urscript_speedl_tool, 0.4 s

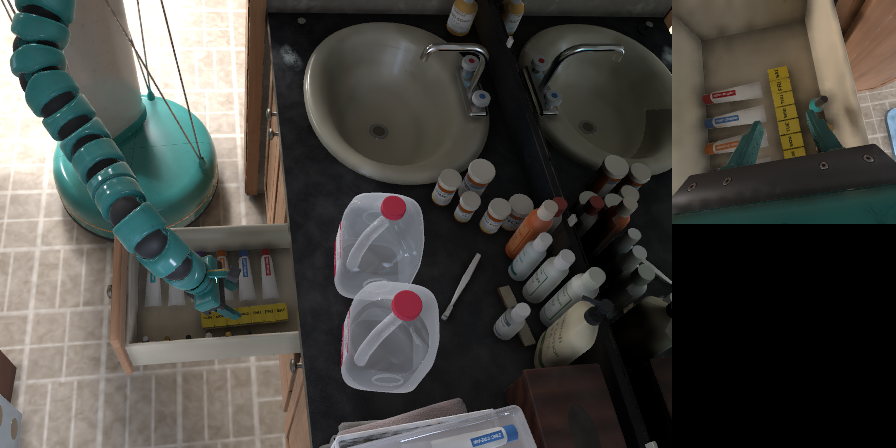R -55 1342 584, 52 86 4, 16 -5 -99, 60. Camera 1444, 11 85 51, 99 -13 0

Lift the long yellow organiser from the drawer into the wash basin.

speedl(in_tool([-0.002, -0.004, 0.084, 0.00, 0.00, 0.00]), a=5)
rq_move(125)
